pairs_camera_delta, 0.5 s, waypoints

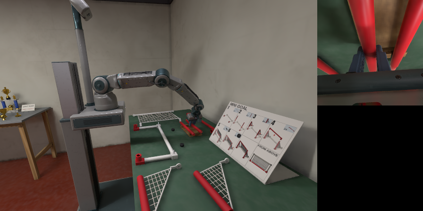R 278 161 1188, -6 74 67, -97 10 -20, 20. Base. Camera 492, -4 -97 -24

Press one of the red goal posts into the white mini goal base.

position x=-23 y=-94 z=-24 rotation rx=-12.5 ry=+5.5 rz=-0.7 grip=-19
